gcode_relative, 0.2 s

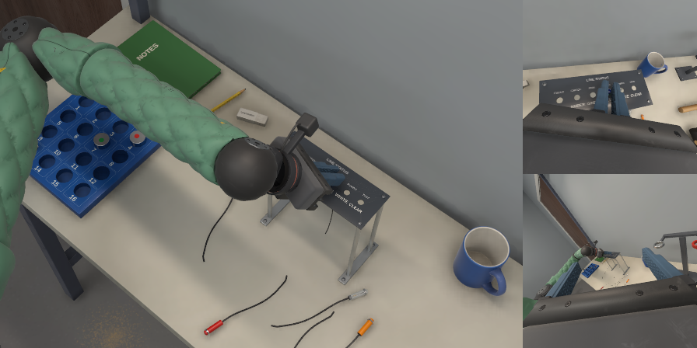R 766 -150 485, 5 100 -7, 95 -7 -29, 110. L 674 435 224, 72 22 -66, 30 -95 1, 7. Camera 430 -175 1278, 11 51 -85, 98 -20 0

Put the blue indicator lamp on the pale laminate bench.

T1 G91 G1 X-0.5 Y0.1 Z0.3
T2 G91 G1 X-0.1 Y-0.5 Z20.7 A0.0 B0.0 C0.0 S0.0
